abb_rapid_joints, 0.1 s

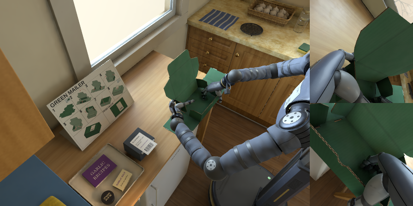R joints 32 28 -55 112 22 -84 46, 471 -72 913, -11 -2 -99, 97 23 -11, 82, tips 15 -3 124, 21 93 126, 4 95 125, -13 92 122, -27 91 108. L joints 40 39 -60 77 130 -28 26, 594 78 970, -8 -99 -7, -90 4 44, 96, tips 17 28 116, 21 -108 123, 4 -100 125, -10 -40 66, -23 -39 59. Torso joints 796. Base. Camera 210 882 1957, 38 -53 -76, -81 -58 0
T_ROB_R: MoveAbsJ [32.2,28.0,-54.9,112.0,21.6,-84.0,45.9], vmax, fine, tool0;
T_ROB_R: g_MoveTo 82.0;
T_ROB_R: Set_thumb [15.2,-2.7,124.4];
T_ROB_R: Set_index [21.0,93.4,126.2];
T_ROB_R: Set_middle [4.3,95.3,124.8];
T_ROB_R: Set_ring [-12.5,91.7,121.6];
T_ROB_R: Set_little [-27.3,91.5,108.4];
T_ROB_L: MoveAbsJ [39.5,39.1,-59.6,76.9,130.1,-27.8,26.1], vmax, fine, tool0;
T_ROB_L: g_MoveTo 96.0;
T_ROB_L: Set_thumb [17.2,28.2,116.0];
T_ROB_L: Set_index [21.4,-108.1,123.3];
T_ROB_L: Set_middle [4.4,-100.0,125.2];
T_ROB_L: Set_ring [-9.9,-40.1,66.0];
T_ROB_L: Set_little [-22.6,-38.7,59.5];
Set_torso [796.2];
Set_base [0.0,0.0,0.0];

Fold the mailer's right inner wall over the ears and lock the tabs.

T_ROB_R: MoveAbsJ [32.4,27.7,-55.1,110.6,22.4,-84.4,45.5], vmax, fine, tool0;
T_ROB_R: g_MoveTo 83.2;
T_ROB_R: Set_thumb [15.1,-2.2,124.5];
T_ROB_R: Set_index [21.1,96.2,125.8];
T_ROB_R: Set_middle [4.4,96.3,125.0];
T_ROB_R: Set_ring [-12.6,91.5,121.6];
T_ROB_R: Set_little [-27.5,93.4,107.4];
T_ROB_L: MoveAbsJ [30.0,36.5,-48.9,78.1,131.7,-28.3,9.5], vmax, fine, tool0;
T_ROB_L: Set_thumb [16.9,31.7,114.3];
T_ROB_L: Set_index [22.5,-116.1,119.3];
T_ROB_L: Set_middle [4.5,-100.0,125.2];
T_ROB_L: Set_ring [-9.7,-40.2,66.4];
T_ROB_L: Set_little [-22.4,-38.8,60.0];
